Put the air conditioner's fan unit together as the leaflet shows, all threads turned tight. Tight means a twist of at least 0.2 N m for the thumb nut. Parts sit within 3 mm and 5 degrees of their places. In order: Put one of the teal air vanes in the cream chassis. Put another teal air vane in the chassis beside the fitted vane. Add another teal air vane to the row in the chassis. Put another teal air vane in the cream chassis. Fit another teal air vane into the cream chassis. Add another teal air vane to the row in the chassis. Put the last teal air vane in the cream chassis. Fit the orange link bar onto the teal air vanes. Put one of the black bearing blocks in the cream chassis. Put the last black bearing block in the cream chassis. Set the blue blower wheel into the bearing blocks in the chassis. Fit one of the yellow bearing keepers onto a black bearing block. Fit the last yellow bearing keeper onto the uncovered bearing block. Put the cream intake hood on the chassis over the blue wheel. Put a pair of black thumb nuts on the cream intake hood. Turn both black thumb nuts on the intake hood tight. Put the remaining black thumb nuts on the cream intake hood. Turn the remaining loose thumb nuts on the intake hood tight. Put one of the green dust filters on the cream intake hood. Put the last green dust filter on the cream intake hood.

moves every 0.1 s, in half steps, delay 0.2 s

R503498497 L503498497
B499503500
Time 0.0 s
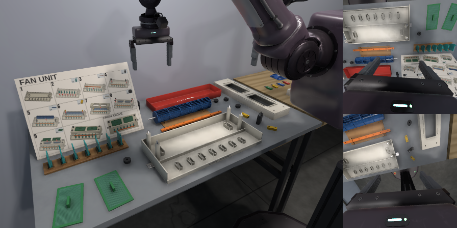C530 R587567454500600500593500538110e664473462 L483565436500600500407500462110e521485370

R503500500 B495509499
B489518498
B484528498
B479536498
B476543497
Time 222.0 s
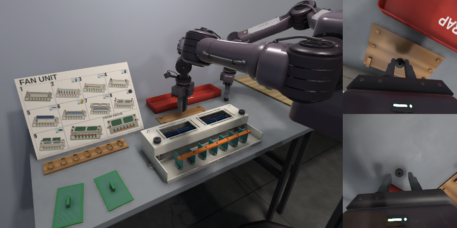C530 R575636528500600500466500406046e634530497 L513633482500600500565500576024e520542411

R500532500e489534500
R499526498
R500514496
hold
hold
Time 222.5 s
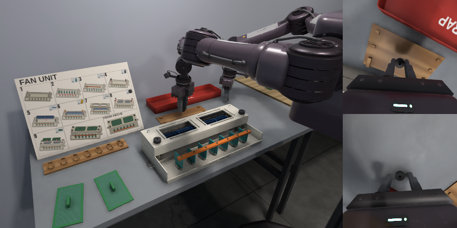C530 R574642528500600500466500406046e633536497 L513633482500600500565500576024e520542411

R501498497500500500460
R501498497500500500460
R500498496500500500460
hold
hold
R501498497500500500468
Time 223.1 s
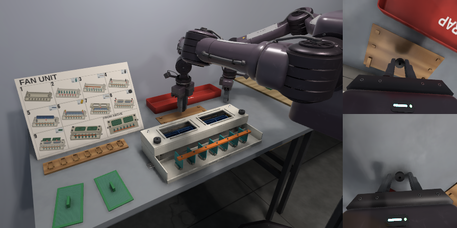C530 R574643528500600500466500406039e633536497 L513633482500600500565500576024e520542411

hold
hold
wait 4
R500480494500496500500 L494492485500482500500e496492495
R499464485500488500500 L488486473500462500500e481480484
R494454462502464499500 L479480456500440500500e462476467
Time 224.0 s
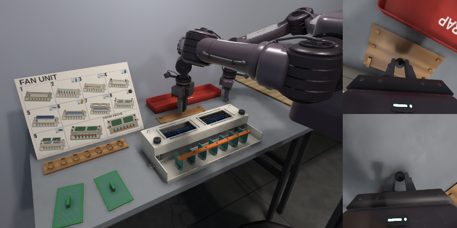C530 R574643528499600500466500406025e633536497 L513633482500600500565500576024e520542411

R490452433502440499500e503458497 L473476444500420500500e452476458
R488452417499424498500e503458497 L470474437500410500500e456476450
R485452414500418500500e501470497 L469470439500406500500e463470452
R488458412500416500500e498476494 L469476439500406500500e465474451
R485454414500414500500 L469472441500406500500e468478448
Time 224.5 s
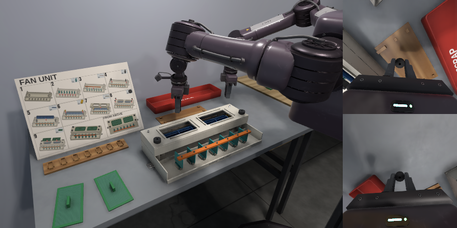C530 R572631516500600500508500400025e636526497 L506627471500600500508500600024e509534399

R486456411497414499500 L469472441499406498500e473480450
R486458411499416498500 L469472439499406498500e478478453
R486458411500416500500 L469474439498406501500e480480452
R486460411500414500500 L469474441498406501500e484478451
R487468415498416501500 L470476443500406500500e486482452
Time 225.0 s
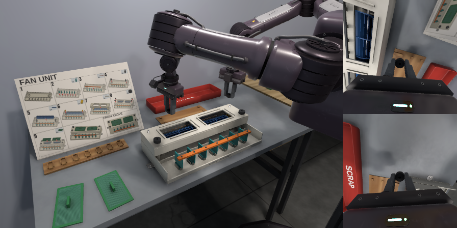C530 R568619492500600500578500438025e635516494 L497620454500600501427500568024e499527383

R488480423497426499500 L469482441500406500500e488484451
R492500450499452498500 L470484443500406500500e488492451
R499520479500478500500 L470486443500406500500e488504451
R502518495 L470488443500406500500e492496452
R502506499 L473488444500406500500e496492455
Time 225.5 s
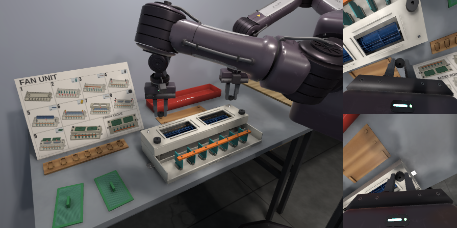C530 R564613471500600500600500503025e628508489 L488614438500600501401500485024e495522367

L473488444500408500500e496502455
L474492448500416500500
L484508463500444500500
L494524483498474501500
L500520496498490501500
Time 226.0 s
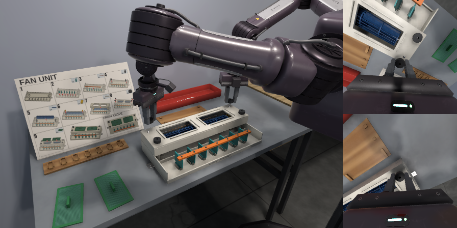C530 R564616470500600500600500506025e627510489 L480612423500600501448501415024e493523352

hold
hold
hold
hold
hold
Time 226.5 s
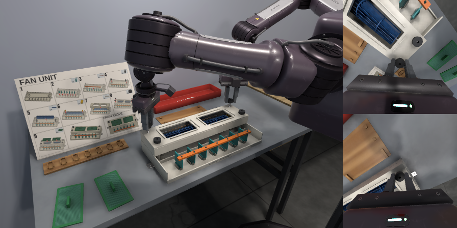C530 R564616471500600499600500506025e627510489 L479616421499600500459500409024e492525351

R503500501 L503498503
R505500502 L504498505
hold
hold
L502498499
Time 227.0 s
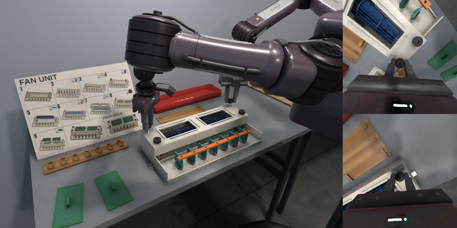C530 R564616471500600500600500506025e627510489 L479616421499600500459500409024e492525352

hold
R502500499 L502500499
R502504499500498500500 L504504499
R504508499 L504508499
R504510499 L504508499
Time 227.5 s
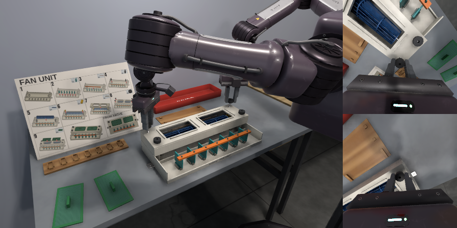C530 R564616471500600500600500506025e627510489 L479616421500600500459500409024e492525352

R502510499 L502508499
R502508499501500502500 L502508499
R502508499 L504508499
R504510499 L504510499
R502508499 L504514499
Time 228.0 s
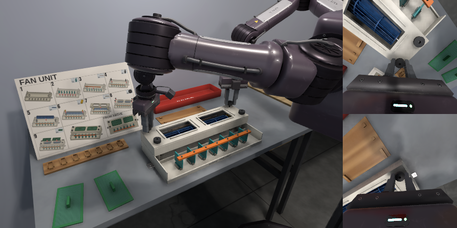C530 R564618471500600500600500507025e627511490 L479618421499600500459500409024e492526352

hold
hold
L502508499
L501504502501500497500
L500502500
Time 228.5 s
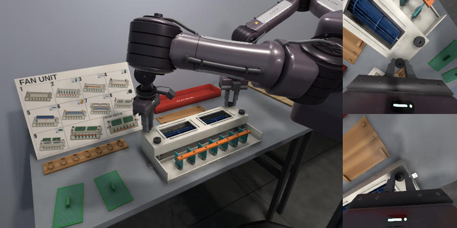C530 R564620470499600500600501507025e626512490 L479618422499600500459500409024e492526352

L499502498
L500502496
L502502493
L504502492
L506502493
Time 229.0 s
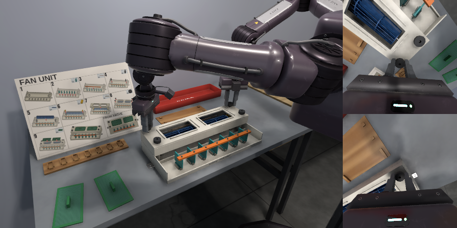C530 R564620470499600500600501507025e626512490 L478618422500600501459501409024e492526352

L509502496
L510502498
L507502502
L508502504
L506502504
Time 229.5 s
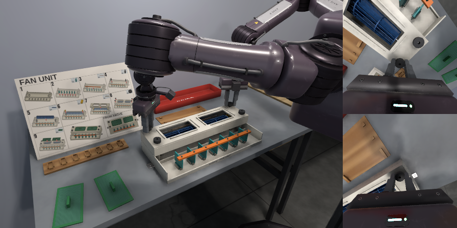C530 R564620470500600500600500506025e626512490 L479618421499600501459501409024e492526351

L502500506
hold
L500496504
L498496501
L498498501
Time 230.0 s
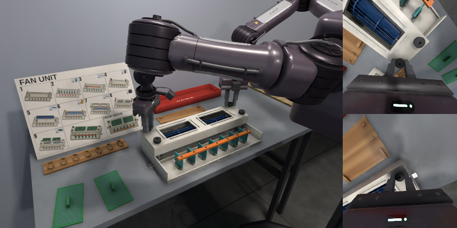C530 R564620470500600500600500506025e626512490 L479619421500600500459500409024e492527352

L500502500
L502506499
L503504501
L503502501
hold
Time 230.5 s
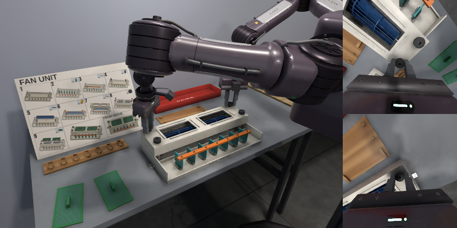C530 R564620470499600500600501507025e626512490 L479620421500600501459501409024e492527352

hold
R503504501500544500500 L503502501500546500500e502488510
R503504501500590500500 L503502501501592502500
R503504501500606500500 L503502501501608502500
R502504499500610500500 L503502501500610500500e503486514
R504502499500610500500 L503502501500610500500
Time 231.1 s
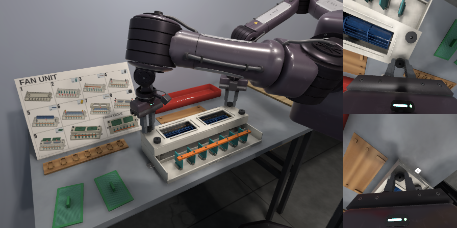C530 R564620471500600500593500464025e627514491 L479620421500600501424500435024e492525352

R504502499498608501500 L503502501501612502500
R504502499498608501500 L503502501501612502500
R504502499500608500500e502520506 L503502501500610500500
R504502499500608500500 L503502501500610500500e500502504
R504502499498610501500e497502499 L503502501501612502500
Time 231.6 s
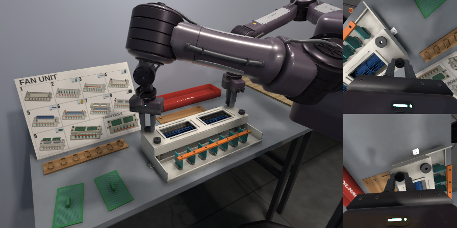C530 R564620471500600500518500402024e629522494 L479620421500600500406500533024e493521354

R504502499498610501500 L503502501501610502500e500504504
R503502497500608500500e496500500 L503502501502610499500e498510501
R503502497500608500500e496502500 L503502501502610499500
R503502497498608501500e499508503 L504502500503610501500e500506504
R503502497498608501500e497502499 L504502500501610502500
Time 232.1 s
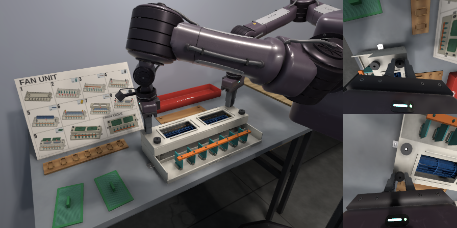C530 R564620471500600500425500434024e629523494 L479620421500600500481500598024e493522354

R503502497500608500500 L504502500502612499500
R503502497498608501500e496500500 L504502500502612499500e500506504
R503502497498608501500 L504502500500610500500
R503502497500608500500e498506501 L504502500502610499500e499506503
R501502497498608501500e495500498 L504502500500610500500
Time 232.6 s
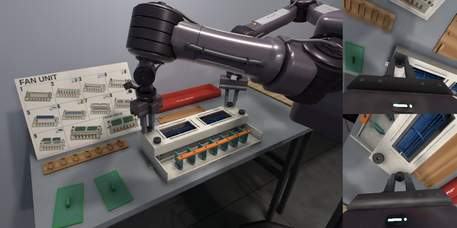C530 R564620471500600500405500530024e629523494 L479620421500600500575500566024e493521354

R500502496500608500500e497502499 L504502500500610500500e498506505
R501502497500608500500e495498498 L504502500502610499500
R501502497498608501500e497502499 L502500499500610500500e500502504
R501502497501608502500e499508503 L502500499500612500500e500506504
R501502497501608502500e498504501 L502500499500610500500
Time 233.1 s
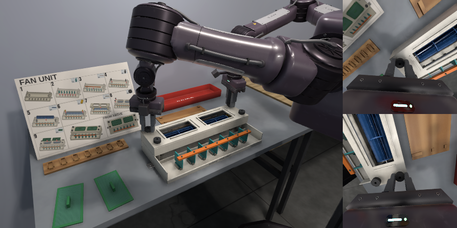C530 R564620471500600500476500597024e629523494 L479620421500600500595501469024e493521354

R501502497498600501500e498506501 L503500501500602500500
R501502497500562500500 L503500501500564500500
hold
hold
hold
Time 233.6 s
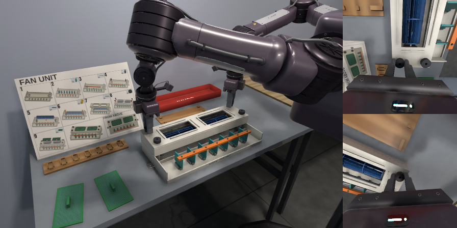C530 R564620471500600500552500586024e629524494 L479620421500600500543500410024e493520354

R502498499
hold
hold
hold
R502500499500500500510 L502500499500500500510
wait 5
R504498499500484500500 L504498500500482500500
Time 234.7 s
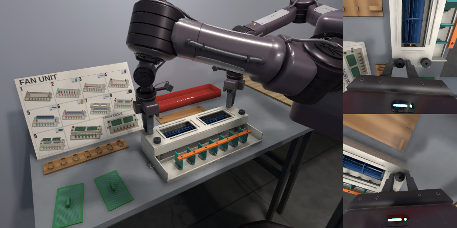C530 R564620471500600500552500586034e629524494 L479620421500600500543500410034e493520354

R502500499501440502500 L504498500500440500500
R502500499501404502500e493482494 L502498499500404500500
R502500499500392500500 L501498497500392500500
R502498499500392500500e490478491 L502498499500390500500
R502498499500392500500 L504500499500390500500
